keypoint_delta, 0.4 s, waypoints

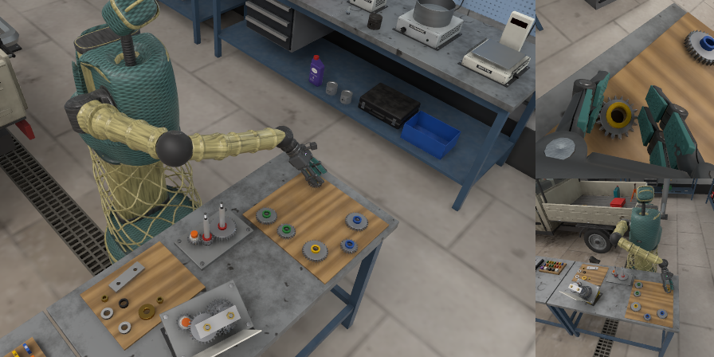R 270 1398 1362, 68 71 -19, -27 0 -96, 49. Base. Camera 1455, 3 72 69, 100 -5 0

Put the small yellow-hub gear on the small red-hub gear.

R500502500 B500500500
